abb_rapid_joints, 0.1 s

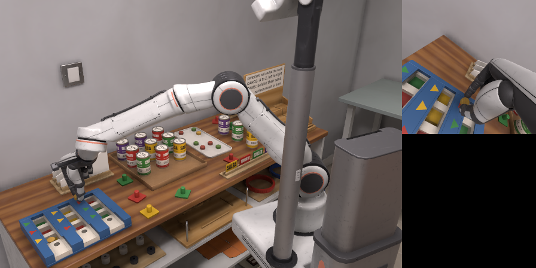R joints -67 36 78 -58 55 62, 437 643 79, 5 0 -100, 96 27 5, 7, tips 22 45 177, 23 84 178, 9 62 98, -14 58 87, -30 57 79. Torso joints 479. Base. Camera -713 709 820, 82 -38 -44, -42 -91 0
MoveAbsJ [-67.4,36.5,78.1,-57.9,55.2,61.7], vmax, fine, tool0;
g_MoveTo 7.2;
Set_thumb [21.6,44.5,177.2];
Set_index [22.6,84.2,178.2];
Set_middle [9.4,61.9,98.4];
Set_ring [-13.9,58.0,87.4];
Set_little [-30.5,56.7,79.0];
Set_torso [478.6];
Set_base [0.0,0.0,0.0];

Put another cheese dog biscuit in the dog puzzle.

MoveAbsJ [-68.7,40.3,73.1,-56.6,55.8,60.9], vmax, fine, tool0;
g_MoveTo 0.0;
Set_thumb [22.2,49.3,176.2];
Set_index [23.0,80.5,177.1];
Set_middle [9.3,61.7,98.8];
Set_ring [-14.2,58.5,87.8];
Set_little [-30.1,56.7,78.9];
Set_base [0.0,-0.1,0.0];
